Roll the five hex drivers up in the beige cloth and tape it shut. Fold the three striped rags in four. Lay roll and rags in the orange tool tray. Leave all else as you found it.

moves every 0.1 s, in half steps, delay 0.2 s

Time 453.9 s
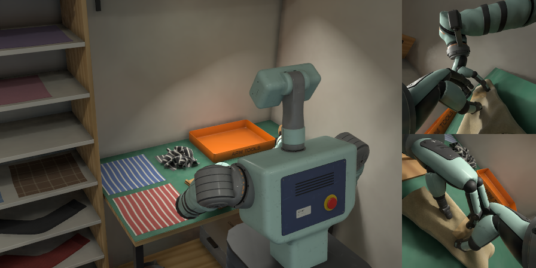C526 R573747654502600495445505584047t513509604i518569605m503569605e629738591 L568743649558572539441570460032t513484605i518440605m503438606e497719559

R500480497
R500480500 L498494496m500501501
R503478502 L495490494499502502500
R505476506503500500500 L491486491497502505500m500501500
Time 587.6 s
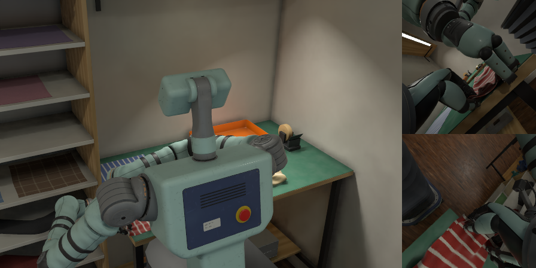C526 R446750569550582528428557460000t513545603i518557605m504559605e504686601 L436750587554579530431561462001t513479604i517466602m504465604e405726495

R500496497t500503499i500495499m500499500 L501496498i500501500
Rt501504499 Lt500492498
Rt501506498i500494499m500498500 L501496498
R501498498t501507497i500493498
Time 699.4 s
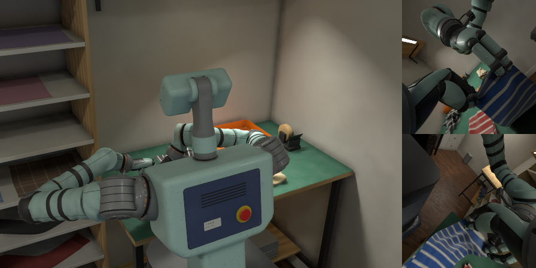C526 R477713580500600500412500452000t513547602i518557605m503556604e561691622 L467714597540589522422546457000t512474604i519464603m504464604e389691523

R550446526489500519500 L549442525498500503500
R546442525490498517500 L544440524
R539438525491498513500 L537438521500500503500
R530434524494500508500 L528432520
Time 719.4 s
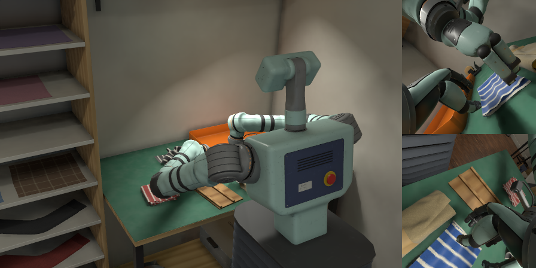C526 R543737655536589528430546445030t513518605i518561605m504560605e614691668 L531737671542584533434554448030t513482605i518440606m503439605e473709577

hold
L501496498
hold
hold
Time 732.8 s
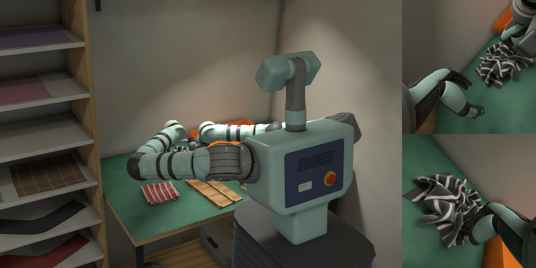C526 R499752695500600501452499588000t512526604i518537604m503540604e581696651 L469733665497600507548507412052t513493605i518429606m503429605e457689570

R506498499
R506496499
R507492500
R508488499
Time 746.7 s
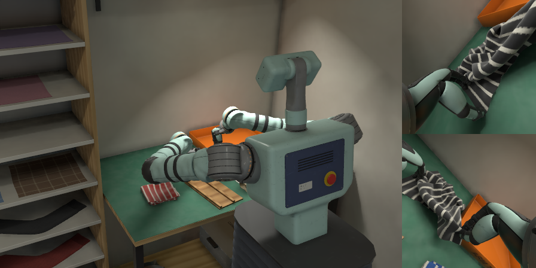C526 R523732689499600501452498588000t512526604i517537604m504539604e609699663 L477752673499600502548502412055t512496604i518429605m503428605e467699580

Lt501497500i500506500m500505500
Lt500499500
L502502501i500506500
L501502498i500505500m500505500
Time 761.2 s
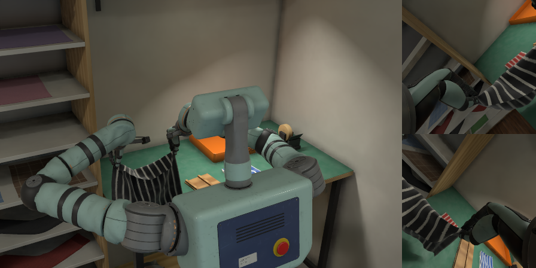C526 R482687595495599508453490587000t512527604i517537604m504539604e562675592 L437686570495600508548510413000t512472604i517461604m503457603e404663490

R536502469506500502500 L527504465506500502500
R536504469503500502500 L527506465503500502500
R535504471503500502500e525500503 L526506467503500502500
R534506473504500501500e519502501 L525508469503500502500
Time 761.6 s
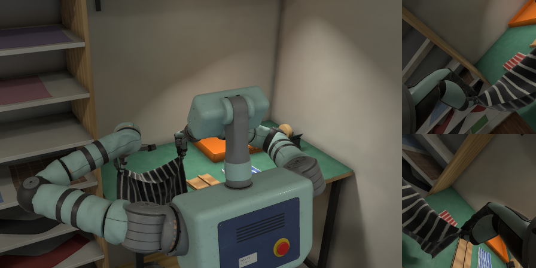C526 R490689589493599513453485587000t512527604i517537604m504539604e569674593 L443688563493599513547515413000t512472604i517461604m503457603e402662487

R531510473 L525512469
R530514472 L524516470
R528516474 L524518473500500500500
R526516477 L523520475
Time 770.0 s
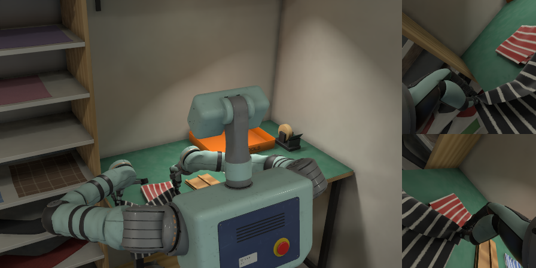C526 R482737616496600507452492587000t511527604i517537604m504539604e570697586 L432735590496600508548509413000t512472604i517461604m503457603e412688499

R499506509 L499506509
R499502504 L499502504
L502500501
hold
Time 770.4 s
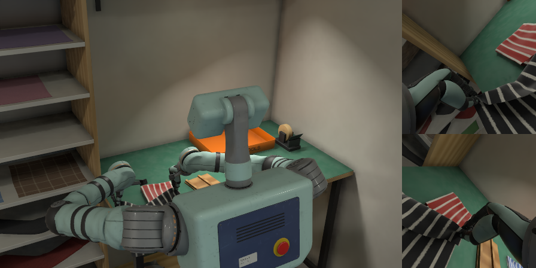C526 R482739619496600507452492587000t511527604i517537604m504539604e569698586 L431737593496600508548509413000t512472604i517461604m503457603e413689500

L501496498
hold
hold
hold
hold
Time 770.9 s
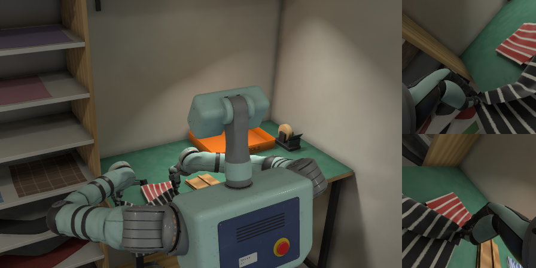C526 R481739619496600508452491588000t511527604i517537604m504539604e569698586 L431737593496600508548509413000t512472604i517461604m503457603e414690500

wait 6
R500494503 L500494500
R499492504 L499492502
R498488506 L498490506
R496486509 L497488508
R494484513 L496484509
R494484513 L496484509
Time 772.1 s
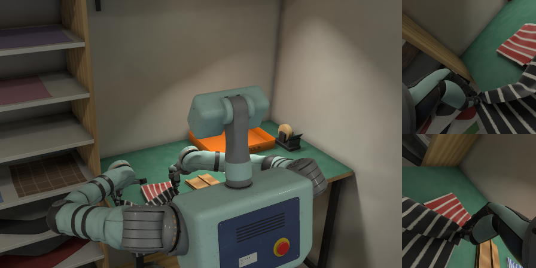C526 R481738620496600508452491587000t511527604i517537604m504539604e569697586 L430736594496600508548509413000t512472604i517461604m503457603e414689501

R495484511 L496484509
R495484511 L496484509
R493484510 L496484509
R494484513 L496484509
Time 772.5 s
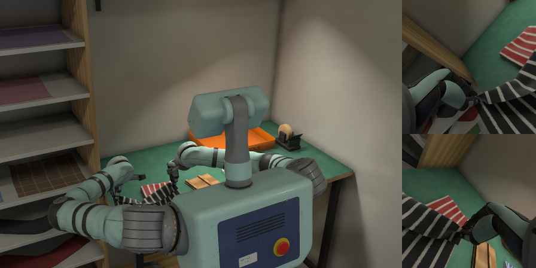C526 R479735624496600507452492588000t511527604i517537604m504539604e566695587 L429733597496600508548509413000t512472604i517461604m503457603e415687503

R494484513 L496486509
R496484509 L496486509
R498488506 L498488506
R499490504e493490503 L500492503
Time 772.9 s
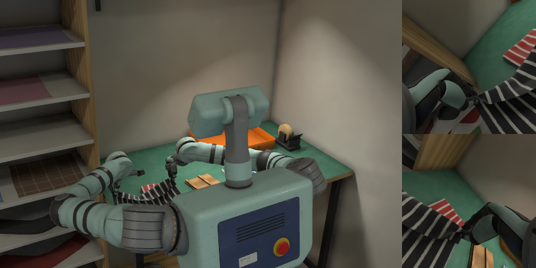C526 R478732627496600507452492587000t511527604i517537604m504539604e564693587 L428731599496600508548509413000t512472604i517461604m503457603e415686505

Re495492504 L500494500499500502500
hold
hold
R501496498
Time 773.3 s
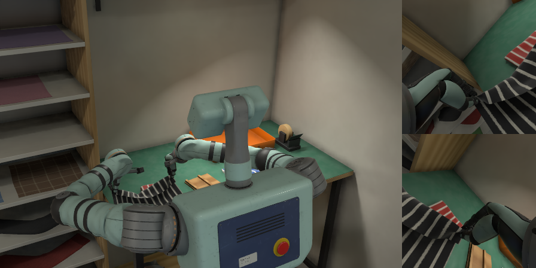C526 R477731628496600508452491588000t511527604i517537604m504539604e564691588 L427730600496600507548508413000t512472604i517461604m503457603e416685505

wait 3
L500494500
L500492503
R501498496 L500488503
R502498494 L498486503
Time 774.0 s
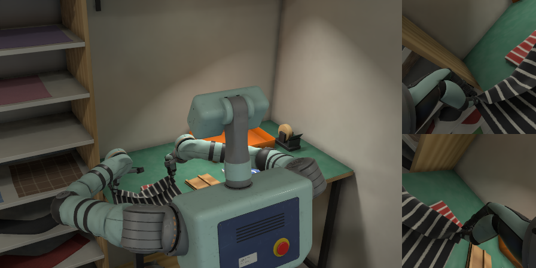C526 R477731628496600508452491587000t511527604i517537604m504539604e564691588 L427730600496600507548508413000t512472604i517461604m503457603e416685506

R502498494 L497484505
R502498494 L497484508
L495484507502500501500
R501498496 L497484505
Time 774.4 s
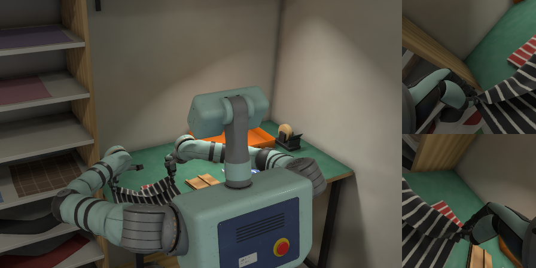C526 R477731628496600508452491588000t511527604i517537604m504539604e564692588 L427728602496600507548508413000t512472604i517461604m503457603e416684507

L498488503
R501496496 L499492502
L500494500
R502496497
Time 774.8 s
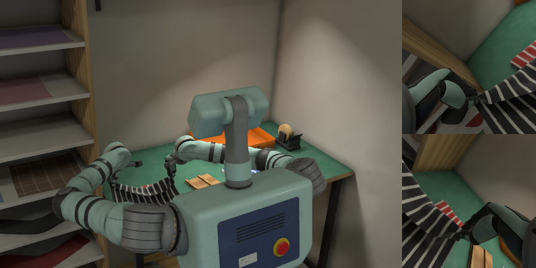C526 R477732627496600508452491588000t511527604i517537604m504539604e564692588 L426725604495600508548509413000t512472604i517461604m503457603e417683508

hold
hold
R502498497 L503500495
R503500495 L504502491
R505504493498500499500 L508508486498500499500
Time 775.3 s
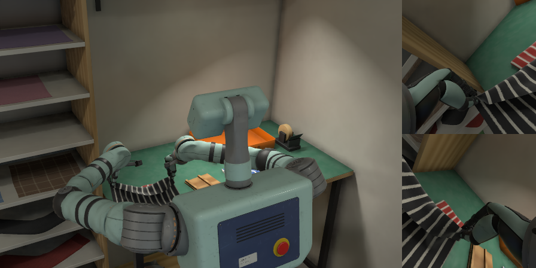C526 R477732627496600508452491587000t511527604i517537604m504539604e564692588 L426725604495600508548509413000t512472604i517461604m503457603e417683508

R506506492 L510512483
R507506490498500499500 L509514480497500498500
R509508491497500498500 L511516478
R509508491 L512516479497500498500
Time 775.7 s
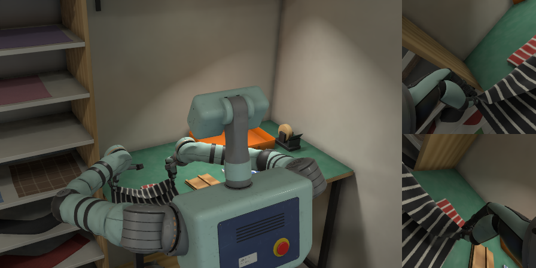C526 R478733625497600507452493588000t511527604i517537604m504539604e565693587 L427728600496600506548507412000t512472604i517461604m503457603e415685506

R507508490497500500500 L512514479497500498500
R507508490496500499500 L511516478497500498500e496504492
R507506490 L511516478
R508506489498500499500 L511516478497500498500
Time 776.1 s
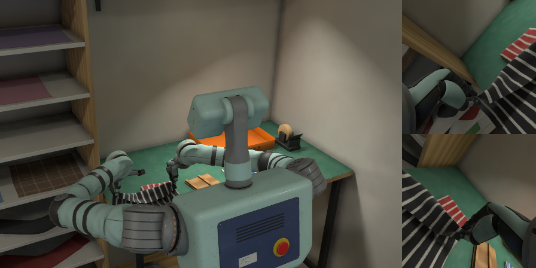C526 R480736624497600504452495588000t511527604i517537604m504538604e566694587 L430733596498600504548505412000t512472604i517461604m503457603e414686503

R510508490498500499500 L512514479
R510508490497500498500 L512514479498500499500
R509506487 L513514478498500499500
R512506484 L513510475498500499500
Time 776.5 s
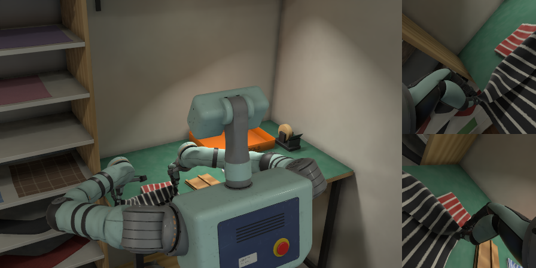C526 R481738621499600502452498588000t511528604i517537604m504538604e567695587 L432737591499600503548503412000t512472604i517461604m503457603e413688501

R514506480 L513508475
R515506479 L515508476
R516506477 L517508476
R516506477 L517508476
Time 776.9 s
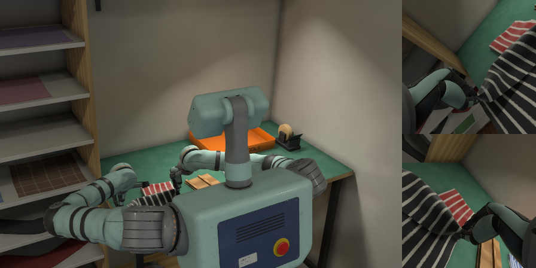C526 R484740618499600502452498588000t511528604i517537604m504538604e570697586 L435739586500600502548502412000t512472604i517461604m503457603e412690498

R515508479 L516506474
R515506479 L516506474
R516506477 L516508477
R516506477 L516508477
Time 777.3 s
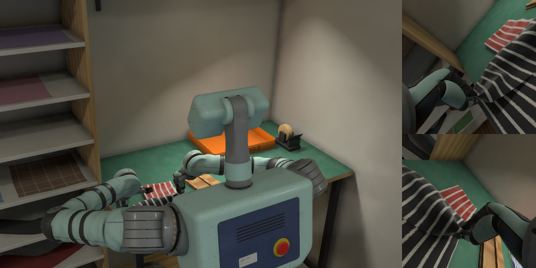C526 R487742613499600502452498588000t511528604i517537604m504538604e574699586 L438742581500600502548502412000t512472604i517461604m503457603e411692495

R515506479 L517506476
R515506479e511502498 L515506476
R514506480e510500500 L513506478
R510504485 L512504484
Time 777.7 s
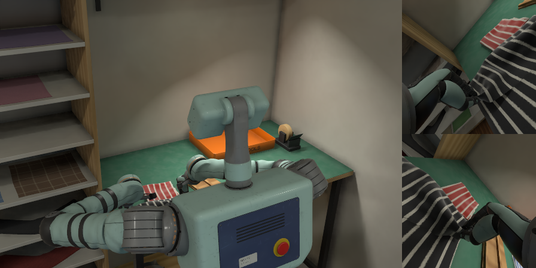C526 R490744609499600502452498588000t511528604i517537604m504538604e577701585 L441744577499600502548502412000t512472604i517461604m503457603e411693493

R507502490 L508502489
R505498493
hold
hold
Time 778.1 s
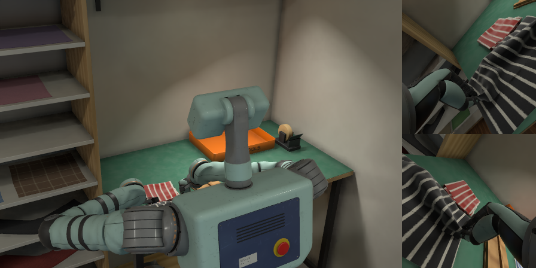C526 R492746606499600502452498588000t511528604i517537604m504538604e579701585 L443745574500600502548502412000t512472604i517461604m503457603e410695492

hold
R503498495 L503496495
R506498492 L506496492
R509496487 L508496486
R511496481 L510496483
R513496478 L511498481e497496498
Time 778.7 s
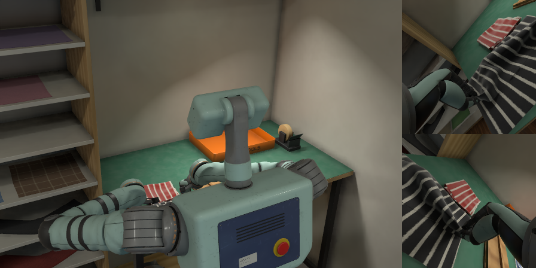C526 R492746606499600502452498588000t511528604i517537604m504538604e580702584 L444745573500600502548502412000t512472604i517461604m503457603e410695491

R515496479 L512498479
R513496478 L512496479
R513496478498500499500 L512496479
R515496479 L512498479
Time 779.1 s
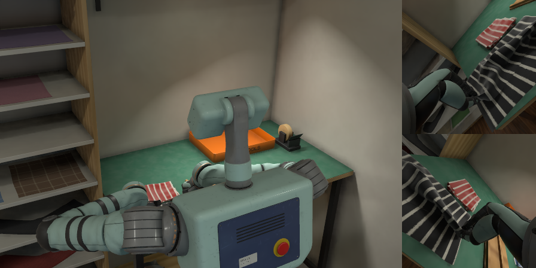C526 R496745601499600502452498588000t511528604i517537604m504538604e583703584 L446745569500600502548502412000t512472604i517461604m503457603e409695489

R513496478 L511498481497500500500
R513498478 L513498482
R514498480498500499500 L512498484498500499500
R513498482497500498500 L509500484497500498500
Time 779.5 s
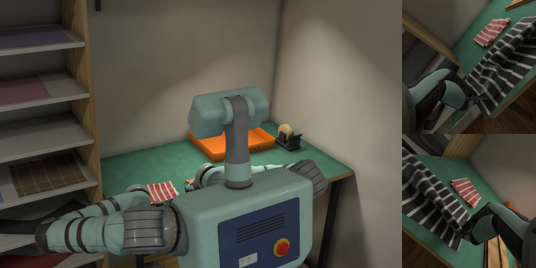C526 R498745596499600501452498588000t511528604i517537604m504538604e585704583 L448745565499600501548501412000t512472604i517461604m503457603e409695488

R510500483495500497500 L508500486494500498500
R510502483493500495500 L509502487494500498500
R512502484492500497500 L508502489495500497500
R510502485492500497500 L508500489493500495500
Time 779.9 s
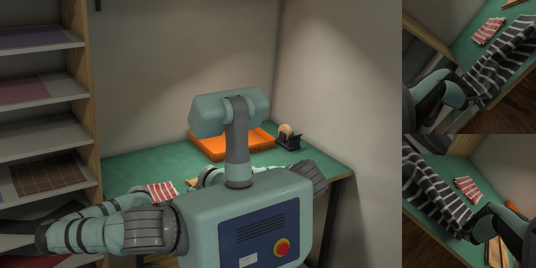C526 R501746593501600499452501588000t511528604i517537604m504538604e586704583 L450746562501600499548499412000t512472604i517461604m503457603e409696488

R510502485493500495500 L508500489493500495500
R510500485495500497500 L508502489495500497500
R509500484495500497500 L507502490494500498500
R506500487495500497500 L506500492494500498500
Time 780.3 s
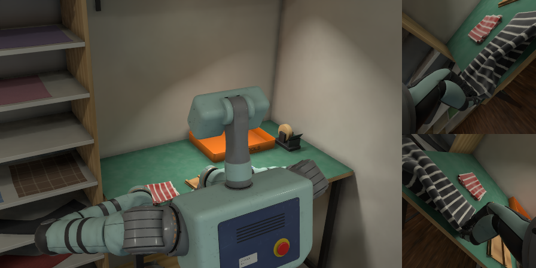C526 R503747589504600493452508588000t511528604i517537604m504538604e587704582 L452747559504600494548493412000t512472604i517461604m503457603e409696488

R505500493 L503498495
hold
hold
hold
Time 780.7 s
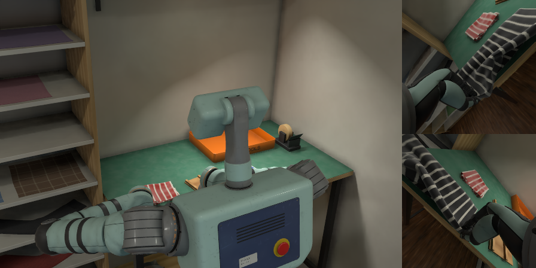C526 R504748587505599491452511587000t511528604i517537604m504538604e588704582 L453747558505599491548489413000t512472604i517461604m503457603e409696488

R502494497 L502494497
R503490495 L502492494
R506486492 L503488492
R505484489 L504484491
R507482490 L505482489
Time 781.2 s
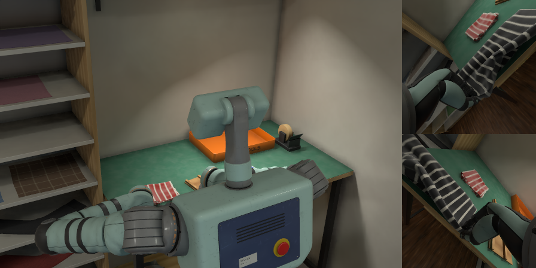C526 R505746587505599491452511587000t511528604i517537604m504538604e588704583 L453747557505599491548489413000t512472604i517461604m503457603e409695488

R508480489 L505480489
R506480487 L505480489
R506482487 L504484488
R508488489 L504490488
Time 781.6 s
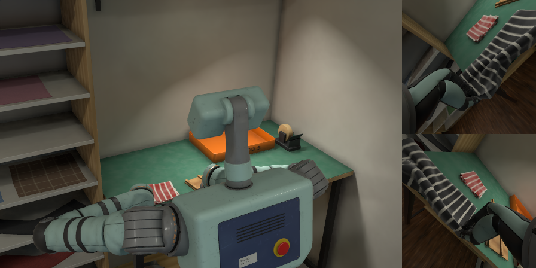C526 R506743585505599491452511587000t511528604i517537604m504538604e589702583 L454743556505599491548490413000t512472604i517461604m503457603e408694488

R508496489499500502500 L506494487
R509502484 L509500484
R510506483 L509506484
R509508484 L509508484
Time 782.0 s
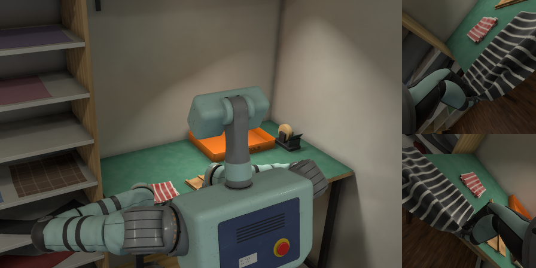C526 R507742583505599491452511587000t511528604i517537604m504538604e590702583 L455742553505599491548490413000t512472604i517461604m503457603e407693487

R508508486 L510510485
R505510489 L507512490
R502512494 L503512495
R501514498 L501512496
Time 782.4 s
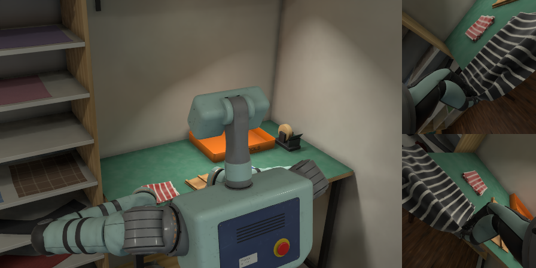C526 R509744579505599490452511587000t511528604i517537604m504538604e591704582 L457744550505599491548490413000t512472604i517461604m503457603e408695485

R500514500 L498512499
R500512500 L499512502
R500510500 L500512500
R500508500 L500508500
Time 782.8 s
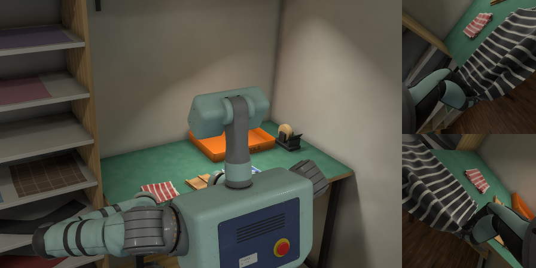C526 R509748579505599490452511587000t511528604i517537604m504538604e591706581 L457748550505599491548489413000t512472604i517461604m503457603e408697485

R501504498 L500504500
R501500498
L501498498
hold
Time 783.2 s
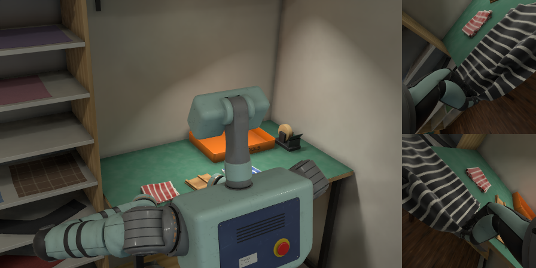C526 R509750579505599490452511587000t511528604i517537604m504538604e592706580 L456750550505599491548489413000t512472604i517461604m503457603e409698484

hold
R499498502 L500498500
R498498503 L499496504
R495496507e494492505 L497496508
R493496510 L495496511
R495496511 L494496513
